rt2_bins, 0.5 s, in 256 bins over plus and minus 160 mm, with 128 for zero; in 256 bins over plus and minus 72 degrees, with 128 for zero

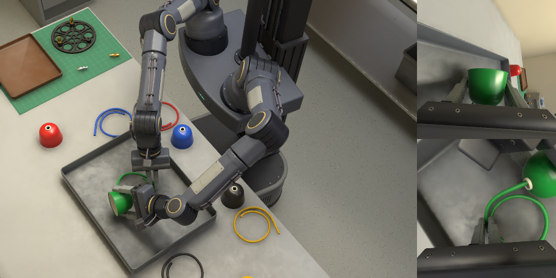R 483 339 26, 9 36 -93, 93 -35 -5, 6. L 599 367 64, 54 -68 -49, -6 -61 79, 69. Camera 835 1185 1630, -30 -48 -83, -89 45 6

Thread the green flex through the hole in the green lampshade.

0 147 135 139 140 142 106 254 128 128 128 128 128 128 119
